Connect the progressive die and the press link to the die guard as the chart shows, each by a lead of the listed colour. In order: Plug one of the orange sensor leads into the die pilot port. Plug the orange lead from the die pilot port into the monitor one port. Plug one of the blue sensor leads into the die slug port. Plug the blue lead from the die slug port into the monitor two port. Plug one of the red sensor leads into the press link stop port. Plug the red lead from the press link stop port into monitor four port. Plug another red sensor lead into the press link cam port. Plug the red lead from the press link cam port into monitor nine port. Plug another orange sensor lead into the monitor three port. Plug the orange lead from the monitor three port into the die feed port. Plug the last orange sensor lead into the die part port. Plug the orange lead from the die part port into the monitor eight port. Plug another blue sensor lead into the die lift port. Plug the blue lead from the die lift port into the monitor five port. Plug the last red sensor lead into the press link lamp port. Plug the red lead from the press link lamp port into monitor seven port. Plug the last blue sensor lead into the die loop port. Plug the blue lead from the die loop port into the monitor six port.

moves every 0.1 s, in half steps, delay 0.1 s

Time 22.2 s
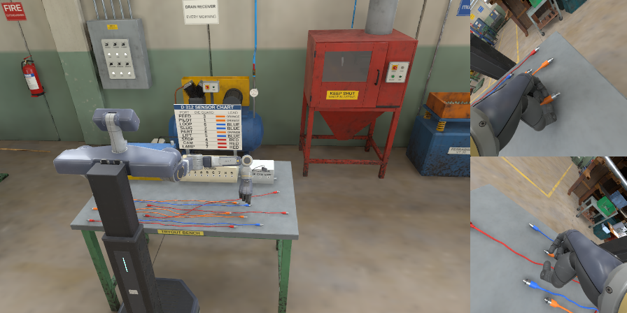C531 R511788611503600500488500401009t518530606i518564608m506543574r490540566l479539559e434736642 L289808654497600500509500600004t517466606i518439607m506456574r490460566l479461559e355741637

Lt500500499i500502499
Lt501493496i502509496m500500498r500499498l500500498
Lt502485492i503515492m500500497r500500497
Lt502484491i503515492m500500497r500500497l501500497
Lt503483491i503516492m500500497r500500497
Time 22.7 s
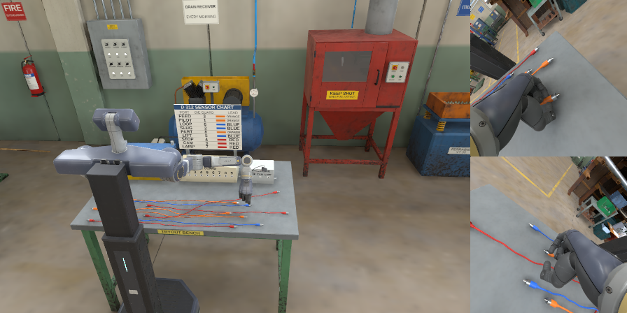C531 R511788611503600500488500401009t518530606i518564608m506543574r490540566l479539559e434736642 L289808654497600500509500600001t517465605i519442605m506456571r490460564l479461558e355741638

Lm500500497r500500497l501499498
Lm500500497r500500497l500500498
Lt502483490m500500497r500500497l500500498
hold
L500502500m500500497r500499497l500499498
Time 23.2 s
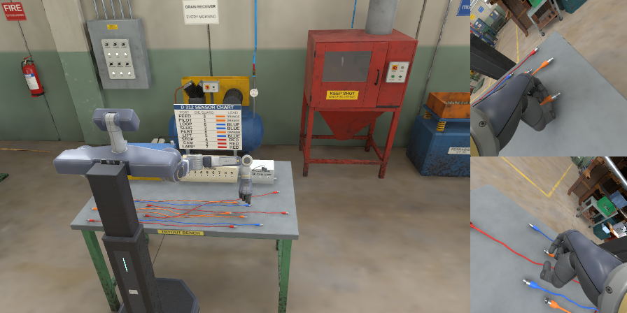C531 R511788611503600500488500401009t518530606i518564608m506543574r490540566l479539559e434736642 L288808654497600500509500600000t518464605i519442606m507456567r490460559l479460554e355741638

L500492500
L500478500e505486505
L500454498502502500500m500499498r499499499l500499499e511476505
L502438500502508500500e518476498
L509450505500520500500e523484487
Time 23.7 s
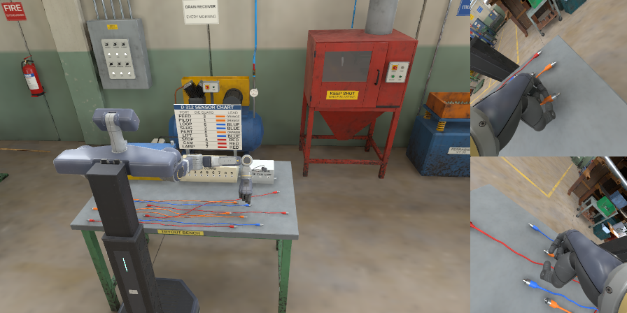C531 R511787611503600500488500401009t518530606i518564608m506543574r490540566l479539559e434736642 L289801655498600501510499599000t518464605i518442607m507455563r490459557l478459552e356738638

L513472508500530498500r500498499l500499499
L515488510502534498500
L516496512502536500500
L516498512500536500500
L516498512500536498500
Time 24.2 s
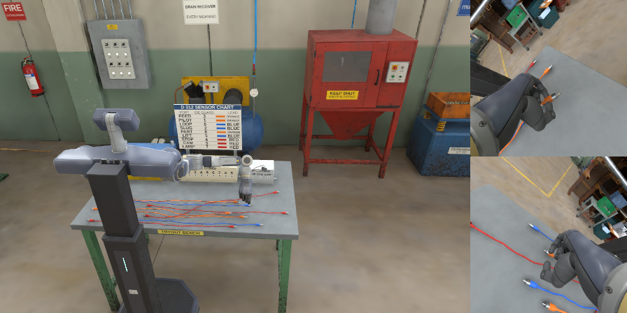C531 R511788611503600500488500401009t518530606i518564608m506543574r490540566l479539559e434736642 L294795658499600502543499590000t518464605i518442607m507455563r490457556l478458551e364738629

L516498512502536498500e522502469
L515496510502536500500e522500467
L515496510502534500500
L515498510502534498500
L516498512502536498500
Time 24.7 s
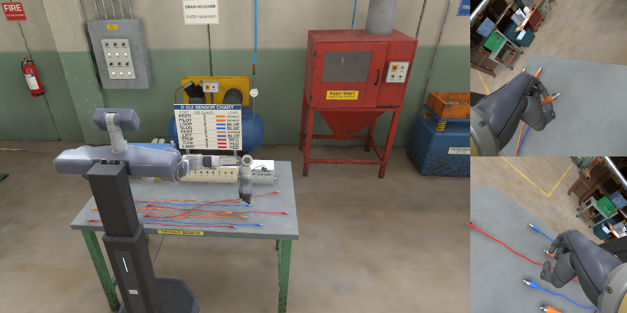C531 R511788611503600500488500401009t518530606i518564608m506543574r490540566l479539559e434736642 L298795662501600503568497573000t518464605i518442607m507455563r490457556l478458551e369739622

L516498512502536500500
L516498512502536500500
L515496510502536498500e513502470
L517496510502534498500e511500473
L518498512502534498500e509504471
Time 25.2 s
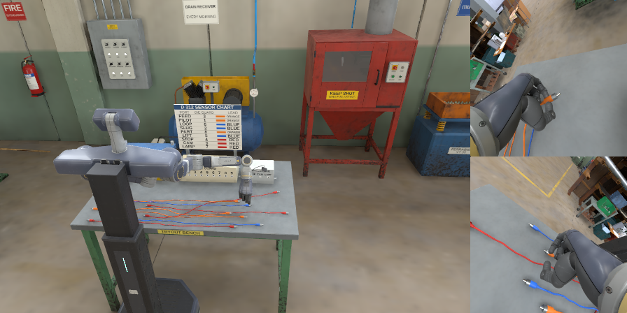C531 R511788611503600500488500401009t518530606i518564608m506543574r490540566l479539559e434736642 L304794666504600504590495542000t518464605i518442607m507455563r490457556l478458551e373741611

L516498512502536500500e507506471
L513498510502536500500
L515498510502536498500
L516496512502534498500
L513496510502530500500
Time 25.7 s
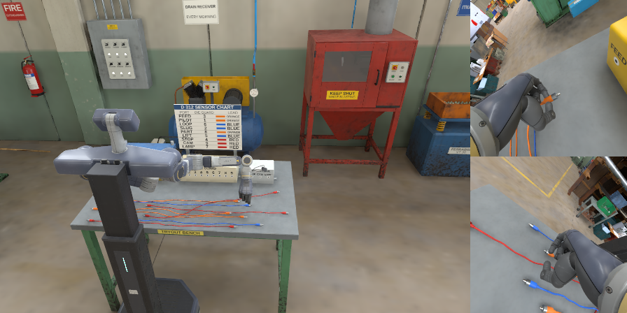C531 R511788611503600500488500401009t518530606i518564608m506543574r490540566l479539559e434736642 L309793669506600503599493509000t518464605i518442607m507455563r490457556l478458551e374743603

L511498509502526500500
L507500505502518500500
L502500502500510498500
L500500500500506498500
hold
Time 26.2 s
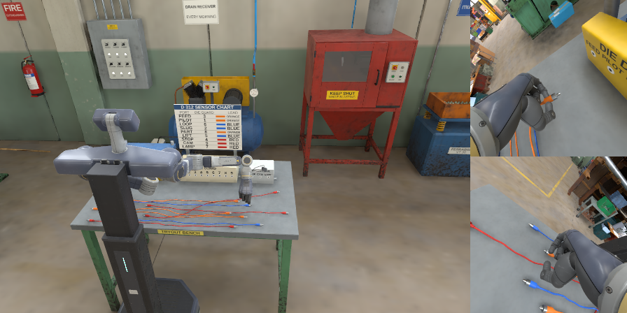C531 R511788611503600500488500401009t518530606i518564608m506543574r490540566l479539559e434736642 L311793671507600503600493494000t518464605i518442607m507455563r490457556l478458551e374744600

hold
hold
L498498498
hold
hold
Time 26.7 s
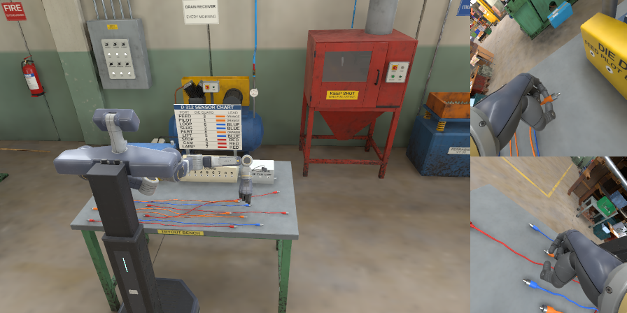C531 R511788611503600500488500401009t518530606i518564608m506543574r490540566l479539559e434736642 L311793671507600503600493493000t518464605i518442607m507455563r490457556l478458551e374744600

hold
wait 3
Lt503484491i504516490
hold
hold
R489502507 L499500512
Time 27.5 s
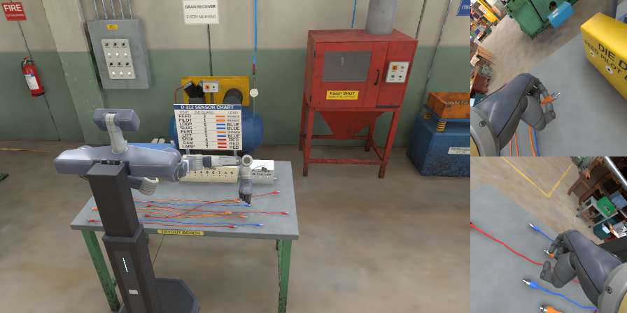C531 R511788611503600500488500401009t518530606i518564608m506543574r490540566l479539559e434736642 L311793671507600503600493494000t518464605i518442607m507455563r490457556l478458551e374744600

R478506517500498500500 L504502530e497492529
R462514533500496500500 L506504552e494488547
R447522549500494500500 L506504568500498500500
R434526558500494500500 L506506570
R427528563500494500500e432510502 L505508560
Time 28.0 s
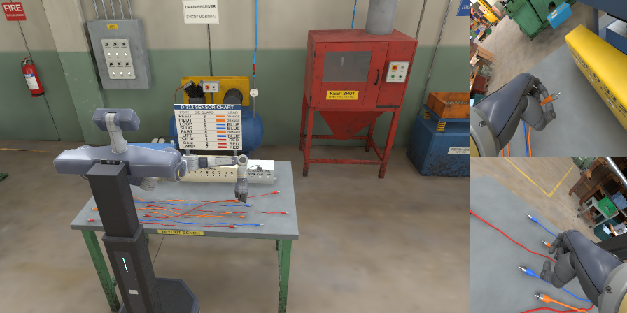C531 R502792620503600500491500400009t518530606i518564608m506543574r490540566l479539559e421739643 L313794684507600503600493495000t518464605i518442607m507455563r490457556l478458551e372742612

R433528560500494500500e440506501 L503508544
R441524549500494500500e451506498 L502506532
R460516533 L503502524
R478508519502498502500 L502500520
R489502507 L502500516
